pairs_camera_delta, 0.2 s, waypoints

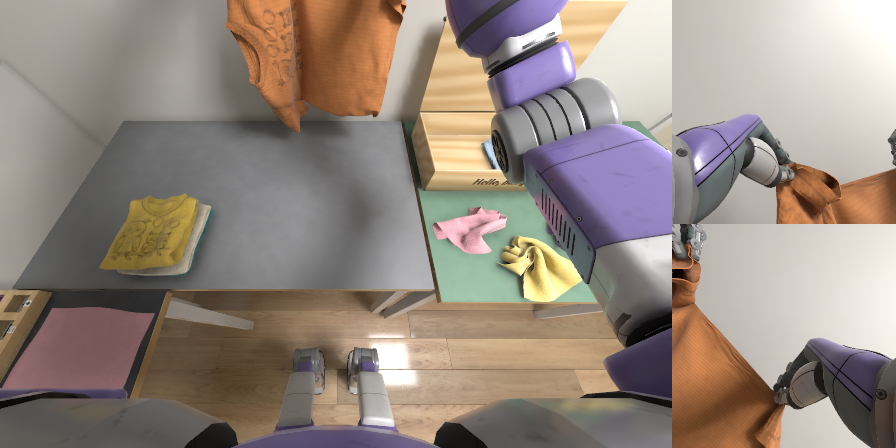R 100 -496 401, -8 -13 99, -11 -98 -14, 0, tips 15 40 125, 22 52 126, 5 50 125, -13 47 122. L -149 -537 323, 49 -6 87, -12 98 13, 0, tips 15 -38 125, 21 -51 126, 6 -48 126, -12 -47 122. Base. Head 0 62. Camera 571, 0 -47 -88

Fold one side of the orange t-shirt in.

R: position x=+5 y=-18 z=+14 rotation rx=+1.0 ry=+0.0 rz=+0.0 thumb thumb_x=+4 thumb_y=+36 thumb_z=-19 index index_x=-4 index_y=-22 index_z=-11 middle middle_x=+0 middle_y=-9 middle_z=-5 ring ring_x=+0 ring_y=+0 ring_z=+0 | L: position x=+1 y=-15 z=+18 rotation rx=+1.0 ry=+0.0 rz=+0.0 grip=+1 thumb thumb_x=+4 thumb_y=-35 thumb_z=-18 index index_x=-2 index_y=+22 index_z=-11 middle middle_x=-1 middle_y=+11 middle_z=-6 ring ring_x=+0 ring_y=+0 ring_z=-1 | base forward=+0 left=+0 turn_left=+0.0
